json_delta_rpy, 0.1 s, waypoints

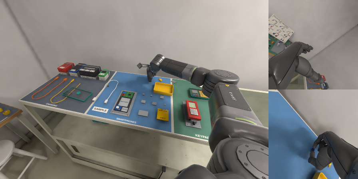R 593 -499 8, 3 -2 -100, 89 -46 3, 3, tips 18 33 106, 19 58 108, 7 44 67, -10 41 59, -21 40 54. L 412 405 376, 80 -60 -1, -59 -80 -4, 96, tips 15 12 123, 21 -106 124, 4 -106 125, -13 -107 122, -28 -104 102. Base. Head -32 39. Camera 66 -46 470, 66 -41 -63, -52 -85 0

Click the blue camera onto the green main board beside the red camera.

{"right": {"position": {"x": -7.9, "y": 63.5, "z": 20.0}, "rotation": {"roll": -7.5, "pitch": -9.1, "yaw": 18.2}, "grip": 0.00, "thumb": {"thumb_x": 0.2, "thumb_y": 2.9, "thumb_z": -2.0}, "index": {"index_x": 0.6, "index_y": -4.1, "index_z": -2.0}, "middle": {"middle_x": 0.0, "middle_y": 1.0, "middle_z": -2.1}, "ring": {"ring_x": -0.9, "ring_y": 0.9, "ring_z": -0.7}, "little": {"little_x": 0.0, "little_y": 0.9, "little_z": -1.6}}, "left": {"position": {"x": -0.4, "y": 0.3, "z": 0.0}, "rotation": {"roll": 0.0, "pitch": -0.2, "yaw": 0.0}}, "base": {"forward": 0.1, "left": -0.1, "turn_left": 0.0}, "head": {"pan": 0.8, "tilt": -0.1}}
